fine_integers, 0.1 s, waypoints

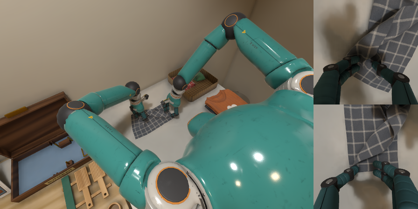R 413 -27 821, 10 21 -97, 99 1 10, 31, tips 0 -24 145, 12 24 146, -12 24 146. L 480 132 823, 0 0 -100, -98 -21 0, 27, tips 0 22 145, 12 -22 146, -12 -21 147. Base. Camera 1 254 1545, 55 -27 -79, -53 -85 -8
41321,-2731,82087,-21321,-21721,-3372,3149,0,-2433,14537,1152,2422,14619,-1151,2431,14644,48021,13173,82316,24456,-19708,-59,2671,0,2234,14543,1151,-2191,14648,-1152,-2101,14661,0,0,0

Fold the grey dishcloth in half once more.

41369,-2791,82003,-21327,-21727,-3426,3202,0,-2507,14525,1152,2411,14612,-1151,2522,14591,48021,13172,82309,24298,-19895,-37,1885,0,1789,14543,1152,-1731,14647,-1151,-1647,14660,-38,3,1
